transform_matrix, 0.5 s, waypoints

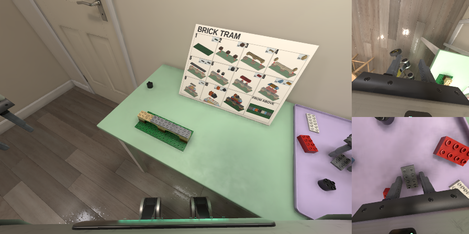R 259 -570 17, 0 0 -100, 88 48 0, 46. L 280 399 171, 0 0 -100, 88 -48 0, 46. Base. Head -1 53. Camera 114 -1 460, 61 -1 -80, -1 -100 0
right matrix: -0.477 0.879 -0.002 0.259 0.879 0.477 0.002 -0.570 0.002 0.000 -1.000 0.017; gripper: 0.046
left matrix: 0.482 0.876 0.004 0.280 0.876 -0.482 0.001 0.399 0.003 0.003 -1.000 0.171; gripper: 0.046
base: 0.000 0.000 0.000
head: -0.013 0.920

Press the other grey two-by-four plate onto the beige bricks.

right matrix: -0.478 0.879 -0.001 0.259 0.879 0.478 0.001 -0.570 0.002 0.000 -1.000 0.017; gripper: 0.000
